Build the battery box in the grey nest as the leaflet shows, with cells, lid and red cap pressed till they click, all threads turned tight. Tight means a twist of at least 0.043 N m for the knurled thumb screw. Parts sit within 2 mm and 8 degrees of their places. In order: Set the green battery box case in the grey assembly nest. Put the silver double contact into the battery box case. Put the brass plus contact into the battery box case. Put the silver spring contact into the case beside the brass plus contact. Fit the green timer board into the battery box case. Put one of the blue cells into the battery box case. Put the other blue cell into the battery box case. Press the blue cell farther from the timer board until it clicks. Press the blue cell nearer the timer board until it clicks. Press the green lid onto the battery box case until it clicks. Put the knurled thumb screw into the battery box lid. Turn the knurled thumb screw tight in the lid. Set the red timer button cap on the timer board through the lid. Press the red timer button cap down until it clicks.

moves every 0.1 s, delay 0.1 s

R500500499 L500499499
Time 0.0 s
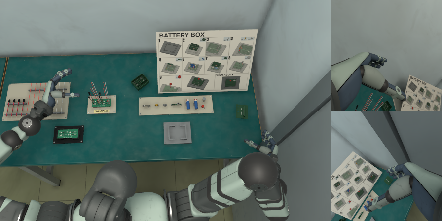C566 R580753333445525580582538544080t513490603i518589604m503590605r489590602e556682286 L421737376592509539538513408081t513510603i518411604m503411605r489410602e347724278

Rm500499500
Ri498500500m500484499r500491501
Ri496500500m500463488r500464495
Ri496500500m501452468r502446473
R500499499i497500500m502463463r502455456
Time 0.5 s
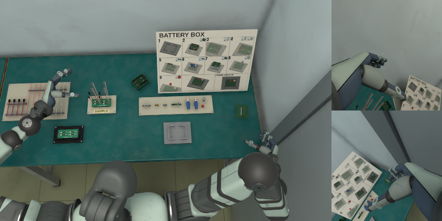C566 R580753333445525580582538544065t513490603i514589604m504546586r490545589e556682286 L421736376592509539538513408081t513510603i518411604m503411605r489410602e347724278

Rm502482472r502478459
Rr501496477
Rm500498494
Rm500500496r500500497
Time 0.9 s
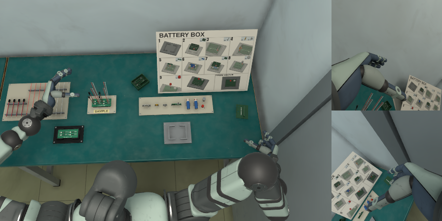C566 R580753333445525580582538544060t513489603i513589604m505536565r492534557e556682286 L421736376592509539538513408081t513510603i518411604m503411605r489410602e347724278

R500497499m500500496 L500497499
R500490499e499491500 L500490499e500491500
R500481498e500482500 L500481498e500482500
R500477498e500478500 L500476498e500477500
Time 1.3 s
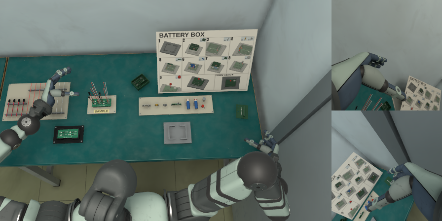C566 R580747333445525580582537544060t513489603i513589604m505536562r491534555e556677286 L421731376592509539538513408081t513510603i518411604m503411605r489410602e347720278

R500478499e500479500 L500478498e500478501
R500482499e503481501 L500482499e500480502
R500489499e504488501 L500489500e500487502
hold
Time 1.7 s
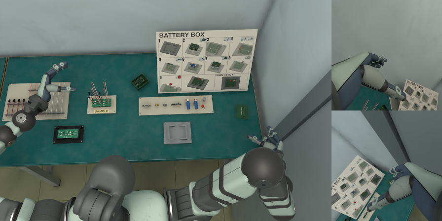C566 R580741333445525580582537544060t513489603i513589604m505536562r491534555e556670286 L421725376592509539538513408081t513510603i518411604m503411605r489410602e347712278

hold
L500499498
hold
hold
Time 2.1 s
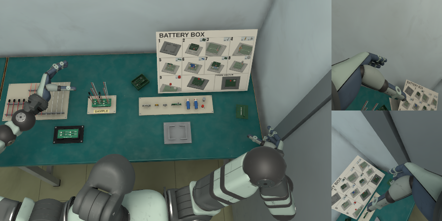C566 R580741333445525580582538544060t513489603i513589604m505536562r491534555e556670286 L421725376592509539538513408081t513510603i518411604m503411605r489410602e347712278

B499502506
B495507520
B490512539
B486516552
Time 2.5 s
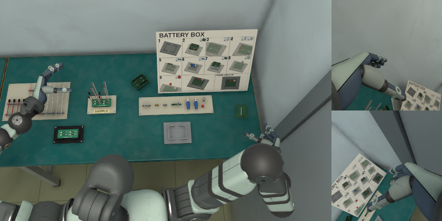C566 R573742338441525576579538549060t513489603i513589604m505536562r491534555e552670289 L413725371589510544543513411081t513510603i518411604m503411605r489410602e343712268

B485519558
B486518554
B489514543
R503502502 B493508526
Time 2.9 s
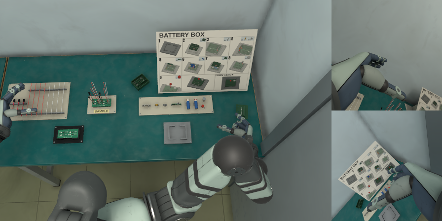C566 R550740345429525566570537561060t513489603i513589604m505536562r491534555e538670294 L385725352581509558557513419081t513510603i518411604m503411605r489410602e335712241

hold
hold
hold
hold
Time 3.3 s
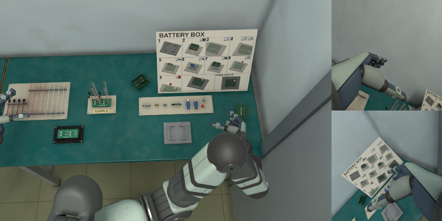C566 R549742347428525565569538562060t513489603i513589604m505536562r491534555e537670295 L385725351580510559558513419081t513510603i518411604m503411605r489410602e335712239

L498499497
hold
hold
hold
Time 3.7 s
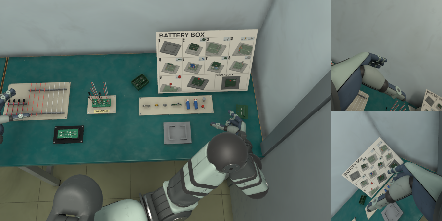C566 R549741346428525565569538562060t513489603i513589604m505536562r491534555e537670295 L384725351580509559558513419081t513510603i518411604m503411605r489410602e335712238

hold
R500501499
R499503500498499499500
R498506503496498499500e497500504
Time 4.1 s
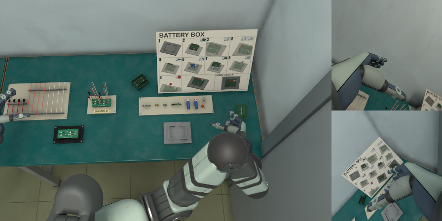C566 R548742346428527564569538562060t513489603i513589604m505536562r491534555e536670295 L384725351580509559558513419081t513510603i518411604m503411605r489410602e335712238

R498510506495497498500e497500505
R497514508493496497500e496501507
R496517510491495496500e494501510
R495520512490495495500e492501512
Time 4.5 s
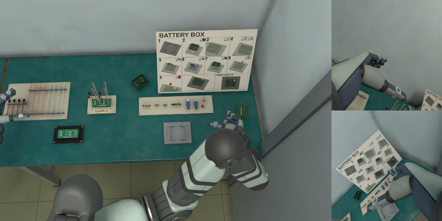C566 R547748350426536557567542562060t513489603i513589604m505536562r491534555e535670298 L384725351580509559558513419081t513510603i518411604m503411605r489410602e335712238

R494523514489495494500e491502513
R494525517488494492500e489502515
R494526519487494491500e488503516
R494526521487494489500e487504517
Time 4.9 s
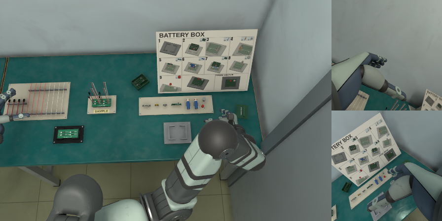C566 R544760357426553542566545560060t513489603i513589604m505536562r491534555e531671305 L384725351580509559558513419081t513510603i518411604m503411605r489410602e335712238

R493525523488493488500e485505518
R491525526489493487500e485506520
R489524529491494486500e484507520
R487522532493495485500e482507520
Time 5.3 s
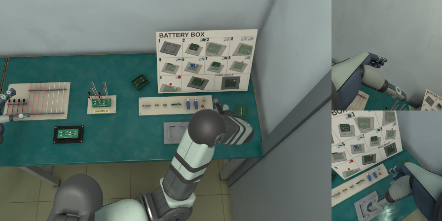C566 R541772368435572524569542559060t513489603i513589604m505536562r491534555e525674313 L384725351580509559558513419081t513510603i518411604m503411605r489410602e335712238

R483520534494495484500e481509519
R478517536496495485500e481509519
R473514537498495486500e481511519
R468512537500495486500e480512518
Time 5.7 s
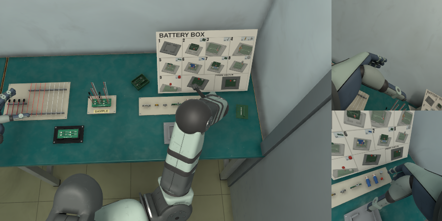C566 R530781385453587514572529563060t513489603i513589604m505536562r491534555e517677321 L384725351580509559558513419081t513510603i518411604m503411605r489410602e335712238

R464510535502496487500e481513517
R460507533504497489500e481513515
R456505529505498491500e481513515
R454503525505499493500e482513514
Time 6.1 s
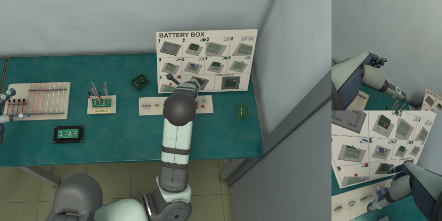C566 R512785399467593517572514567060t513489603i513589604m505536562r491534555e509683327 L384724351580509559558513419081t513510603i518411604m503411605r489410602e335712238

R455501521505499495500e483513512
R455500517506500496500e484514511
R457499513506501497500e486513510
R460497509505501499500e487512509
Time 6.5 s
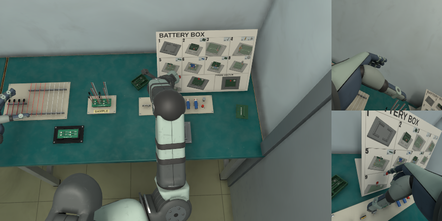C566 R495785406472593523573505568060t513489603i513589604m505536562r491534555e502688332 L384725351580509559558513419081t513510603i518411604m503411605r489410602e335712238

R464497506504501500500e488511507
R469496503504502500500e489511506
R474496501504502500500e491510505
R478497500e492508505
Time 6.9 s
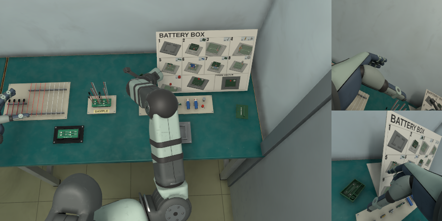C566 R480783409473591530575501566060t513489603i513589604m505536562r491534555e498692334 L384725351580509559558513419081t513510603i518411604m503411605r489410602e335712238

R483498499502501500500e493507504
R488497498e495505503
R493498498501501501500
hold
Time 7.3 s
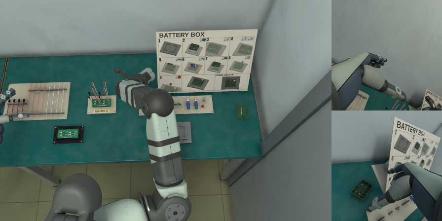C566 R475783408472591532576500565060t513489603i513589604m505536562r491534555e496693335 L384725351580509559558513419081t513510603i518411604m503411605r489410602e335712238

hold
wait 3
R502499499
hold
hold
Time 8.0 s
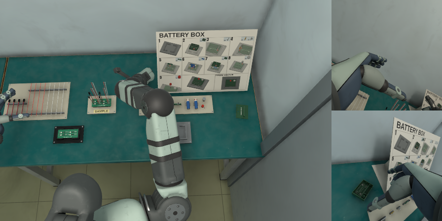C566 R475783408472591532576500565060t513489603i513589604m505536562r491534555e496693335 L384725351580509559558513419081t513510603i518411604m503411605r489410602e335712238

hold
R500499504t500501500i500499500
R498500510t500506502i500494502r500500499
R495507518500499500500t500501500i500499500r501500500
R493517523t500502501i500498501r500500501
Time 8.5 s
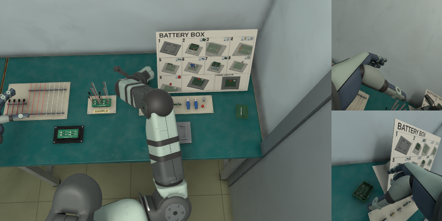C566 R474783412472591532576500565056t513492604i513586605m505536562r491534555e495696337 L384725351580509559558513419081t513510603i518411604m503411605r489410602e335712238

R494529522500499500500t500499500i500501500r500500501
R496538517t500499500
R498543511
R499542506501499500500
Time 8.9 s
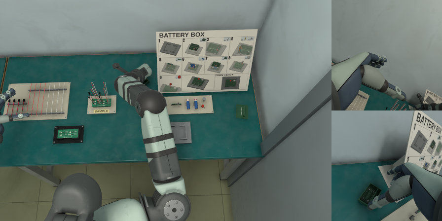C566 R471797421472591531575500566056t513492604i513585605m505536562r492534556e489711342 L384725351580509559558513419081t513510603i518411604m503411605r489410602e335712238

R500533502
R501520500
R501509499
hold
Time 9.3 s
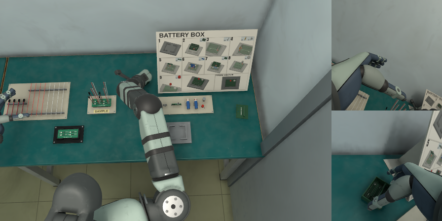C566 R471809422472591531574500567057t513491604i513586605m505536562r492534556e488720344 L384725351580509559558513419081t513510603i518411604m503411605r489410602e335712238

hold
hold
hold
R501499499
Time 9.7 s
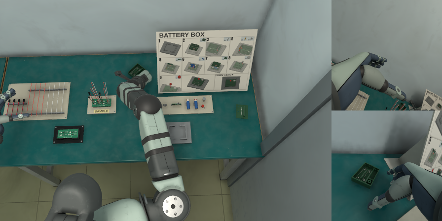C566 R471810422472591531574500567057t513491604i513586605m505536562r492534556e488720344 L384725351580509559558513419081t513510603i518411604m503411605r489410602e335712238

R501497499
R501492499
R501486499
R501480499
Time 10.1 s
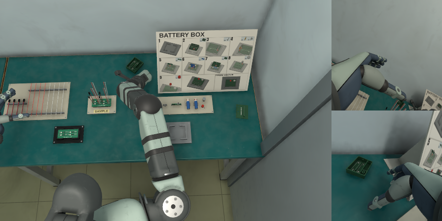C566 R471807422472591531574500567057t513491604i513586605m505536562r492534556e488717344 L384725351580509559558513419081t513510603i518411604m503411605r489410602e335712238

R501479499
R501484499
R501490499
hold
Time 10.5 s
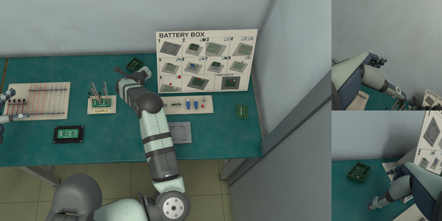C566 R471800422472591532574500567057t513491604i513586605m505536562r492534556e489712343 L384725351580509559558513419081t513510603i518411604m503411605r489410602e335712238

R501499499
hold
R501499499
B503497500
B512490500
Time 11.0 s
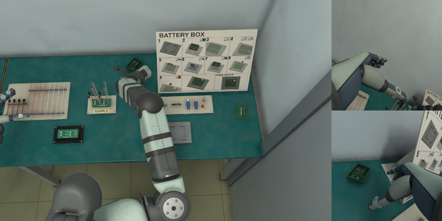C566 R471799422472591532574500567057t513491604i513586605m505536562r492534556e489712343 L384725351580509559558513419081t513510603i518411604m503411605r489410602e335712239

B520483500
B522481500
B514487500
hold
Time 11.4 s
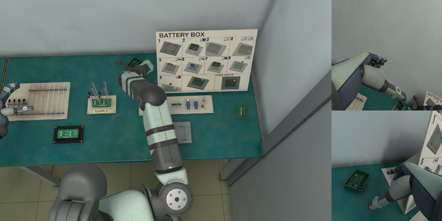C566 R475801432472591531574500567057t513491604i513586605m505536562r492534556e493712353 L388725362580510559558513419081t513510603i518411604m503411605r489410602e339712249

hold
hold
hold
hold
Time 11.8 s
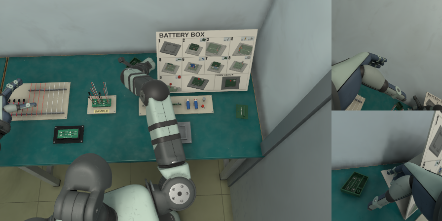C566 R474798430472590532574499567057t513491604i513586605m505536562r492534556e493712352 L388724359580509559558514420081t513510603i518411604m503411605r489410602e339712247

hold
hold
hold
hold
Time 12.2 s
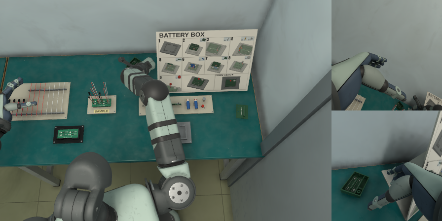C566 R475800432472591531574500567057t513491604i513586605m505536562r492534556e493712352 L388725361580509559558513419081t513510603i518411604m503411605r489410602e339712248

R500498498
R499493499500499500500
R495485497500498500500
R486474492500497500500
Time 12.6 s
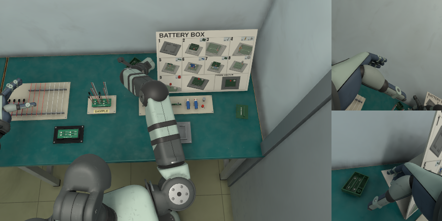C566 R474798431472591531574500568057t513491604i513586605m505536562r492534556e493709352 L388725361580509559558513419081t513510603i518411604m503411605r489410602e339712248

R476468489500496500500
R469469490500495500500
R467475496500494500500
R477483513500493500500
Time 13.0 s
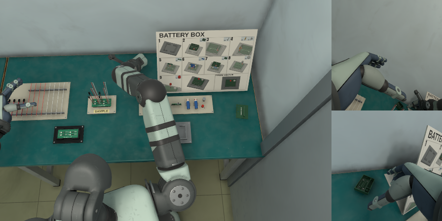C566 R461784428470591529568499573057t513491604i513586605m505536562r492534556e489702347 L388725360580509559558513419081t513510603i518411604m503411605r489410602e339712248

R492490528500492500500
R508498535500493500500
R517504534500493501500
R514510523500495501500
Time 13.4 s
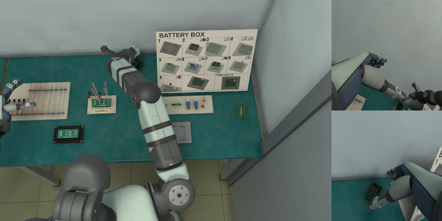C566 R461783441466591525560500580057t513491604i513586605m505536562r492534556e489710351 L388725361580509559558513419081t513510603i518411604m503411605r489410602e339712248

R508513511
R504516503501499500500
R502518499
R501520499
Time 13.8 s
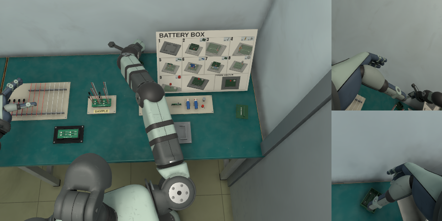C566 R463789445466591524558500582057t513491604i513586605m505536562r492534556e490716353 L388725361580509559558513419081t513510603i518411604m503411605r489410602e339712248

R501520499
R501520499
R501519499
R501519498
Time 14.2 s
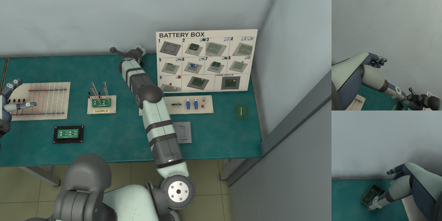C566 R463798445465591524558500582057t513491604i513586605m505536562r492534556e489723354 L388725361580509559558513419081t513510603i518411604m503411605r489410602e339712248

R501519498
R501518499
R501516499
R501513499
